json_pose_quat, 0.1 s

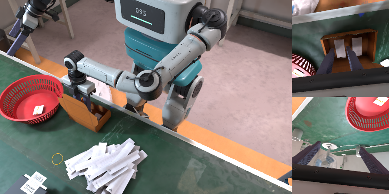R 457 -439 273, 57 -43 -70, 59 81 -1, 128. L 420 -116 37, 10 1 -99, -12 99 0, 40. Base. Camera 797 526 881, -53 -41 -74, -61 79 -1
{"right": {"position": [0.457, -0.439, 0.273], "rotation": [0.368, 0.283, 0.877, -0.125], "gripper": 0.128}, "left": {"position": [0.420, -0.116, 0.037], "rotation": [0.051, -0.058, 0.997, 0.004], "gripper": 0.040}, "base": [0.000, 0.000, 0.000]}

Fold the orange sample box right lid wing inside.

{"left": {"position": [0.415, -0.109, 0.073], "rotation": [0.037, -0.072, 0.997, 0.001]}}
